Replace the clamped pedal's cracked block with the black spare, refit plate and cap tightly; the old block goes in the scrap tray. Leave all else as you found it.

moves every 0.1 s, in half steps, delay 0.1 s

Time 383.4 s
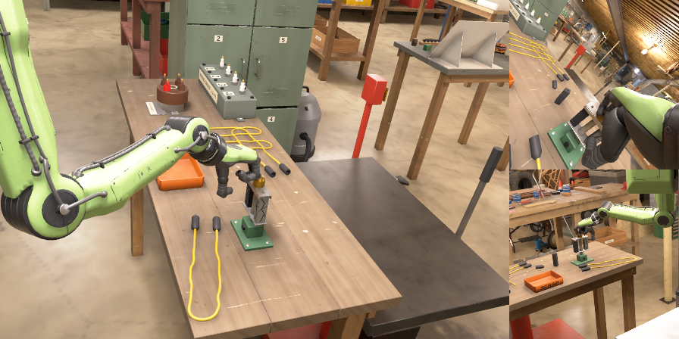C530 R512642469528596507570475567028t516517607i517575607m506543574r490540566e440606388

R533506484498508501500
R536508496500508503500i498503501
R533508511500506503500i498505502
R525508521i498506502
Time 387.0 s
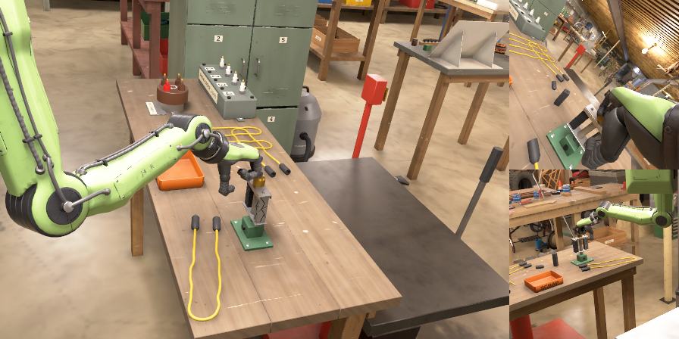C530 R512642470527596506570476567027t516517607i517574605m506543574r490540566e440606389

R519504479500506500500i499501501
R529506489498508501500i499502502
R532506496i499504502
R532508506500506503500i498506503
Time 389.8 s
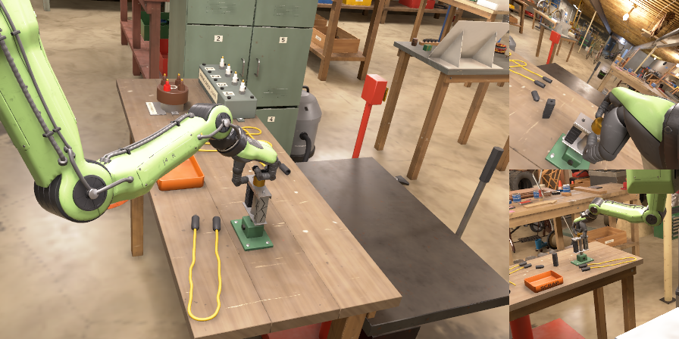C530 R520641476507598520594487531018t517524606i517570608m506543572r490540566e448605401

R509506491534548523500t500502499m500500497r500500497
R507506493530540518500t500504499i500495498r500500497
R504504495524528512500i500496498m500500497r500500497
R500500497514514505500t501505499i501495499m500500497r500500497
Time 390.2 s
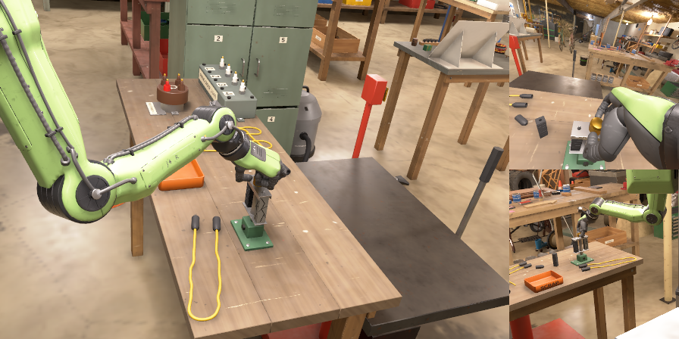C530 R521641476502592540600499498013t517526605i518565606m506543570r490540563e448605399

R499500498503504500500i501495499m500500497r500500497
R499498498486492501500t501505499i501494499m500500497r500500497
R500498500470480500500t500505499m500500497r500501497
R500500503455462496500i501493498m500500497
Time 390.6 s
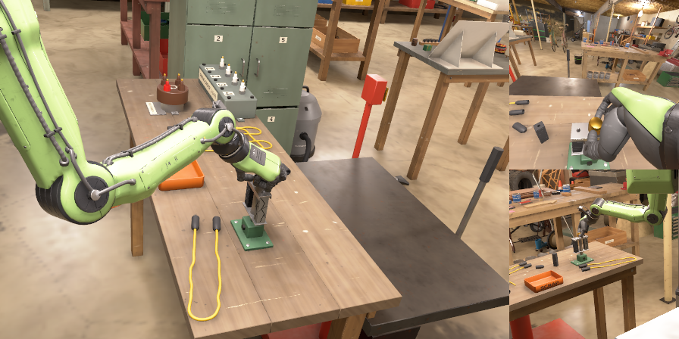C530 R521641475501593537600500499012t518527606i518565607m506543566r490540559e449604401

R500500503448448493500t499503499i501495499m500501498r500501498
R500500503449440488500t499501499i500497499r500501499
R500500503454434484500m500501501r500501500
R500500503458432479500i500497499m500500502r500500501
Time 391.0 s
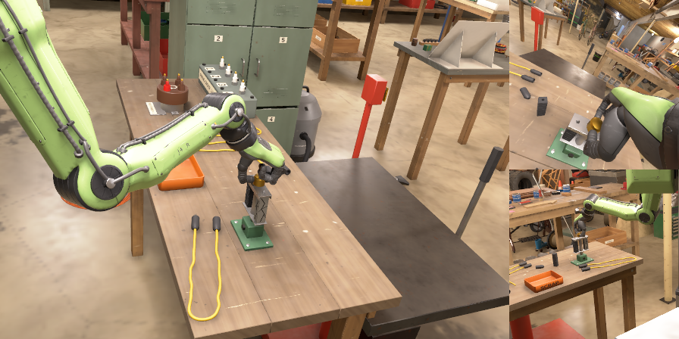C530 R521641474501600501593499537011t518528606i518564607m506544564r490542557e452603408

R500498503461430474500m500500503r500500502
R498498501468432469500
R498500501471432464500
R498500501472434458500
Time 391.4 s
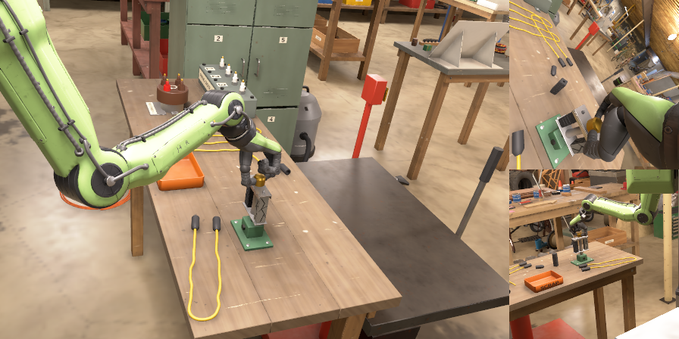C530 R522641474526594480563499578011t518528606i518564607m506544566r490542559e449605407

R497500502477438455500i501496499
R496500501483450460500
R497500500489464468500t498501500
R498494501496482481500
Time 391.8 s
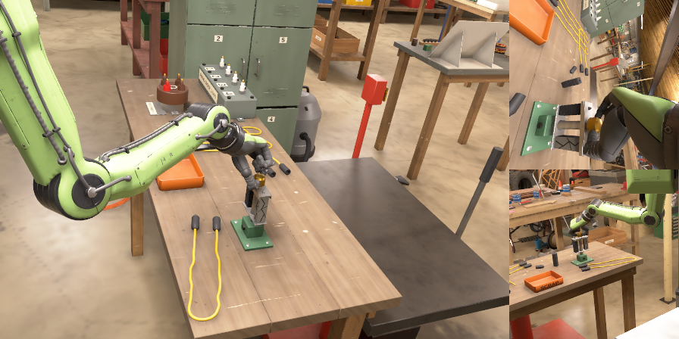C530 R523640474561578484526500597011t518528606i518564608m506544567r490542559e444606401

R498488501i501496498m500500499
Rt499502499i501495497r500500499
R498492501500500500500t499503498m500500498r500501498
Rt499504498i500494497m500500498
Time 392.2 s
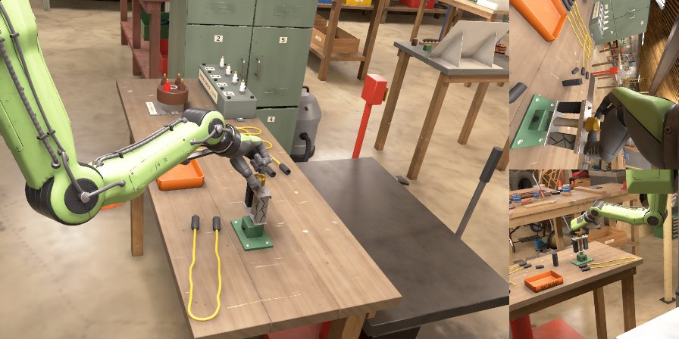C530 R524639474565574486521500598011t518528607i518564608m506544566r490542558e444607400

R498494501t499504498i501493497m500501498r500501498
Rt499503499i500495498m500500499
R498498501t500501499i501498499m500500501r500500501
R497500500t500499500i500501500
R496504501t499497500i500503500
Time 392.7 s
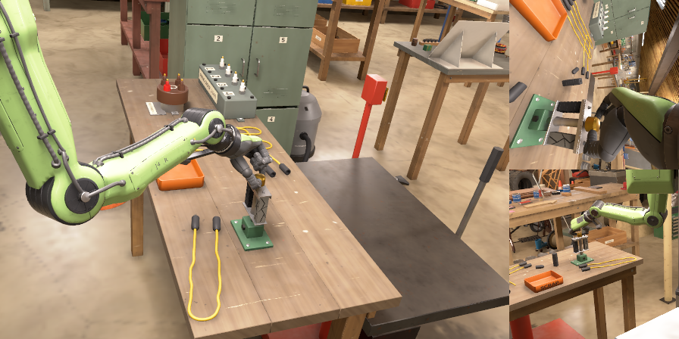C530 R524639474566574486521500598012t519528607i518565608m506545565r490543557e444606400

R497506502500502503500t499496501i500503500
R498506501502512513500t499496500i500503499
R500504500507526527500t500499500i500503500m500499503r500499502
R502502499514544537500i499502500m500499505r500498504
